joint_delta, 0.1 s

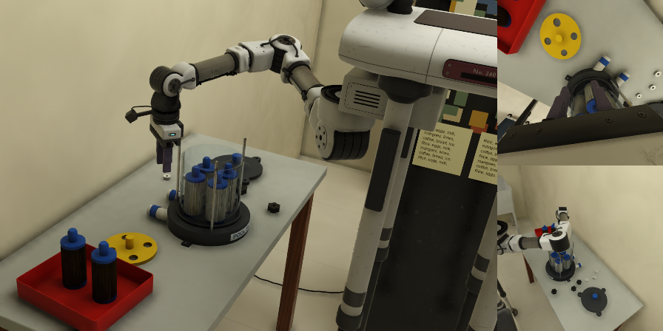R joints 50 106 -91 115 -76 82 15, 676 67 222, 1 -1 -100, 76 -65 1, 41. Torso joints 666. Base. Camera -6 1224 880, 32 -84 -43, -91 -40 9

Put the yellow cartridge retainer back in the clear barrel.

R384475425448454449785500 T501 B500500500
